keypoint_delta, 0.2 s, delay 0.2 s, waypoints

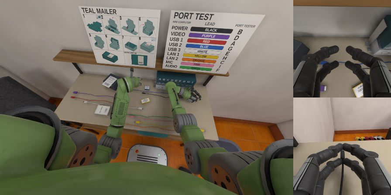R 411 672 410, 93 35 -13, -14 0 -99, 0, tips 18 -4 146, 18 7 146, -18 9 147, -18 -7 147. L -83 565 497, 11 67 73, 99 0 -15, 13, tips 18 15 146, 18 -14 147, -18 -14 147, -18 14 147. Base. Camera 736, 0 85 52, 100 0 0

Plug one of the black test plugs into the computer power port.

R444427474497498559507498559t500510495i500486493m500484493r500516492 L499499499504501499496501501t500500501i500500500m500500500r500500500 B500500500
